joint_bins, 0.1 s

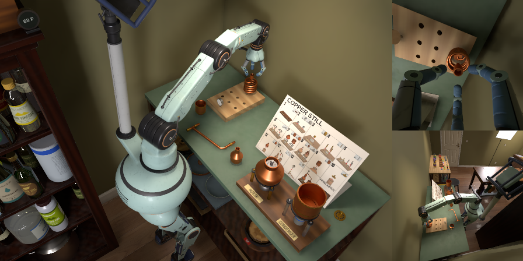R joints -15 54 46 -1 76 26, 651 176 1038, 0 0 -100, 98 -18 0, 48, tips 0 -32 146, 28 16 146, -28 16 147. Torso joints 318. Base. Camera -386 -792 2157, 38 54 -75, 82 -57 0

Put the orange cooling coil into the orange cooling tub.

128 129 131 128 124 128 72 128 128 128 128 128 128 128 128 128 128 128 128 128
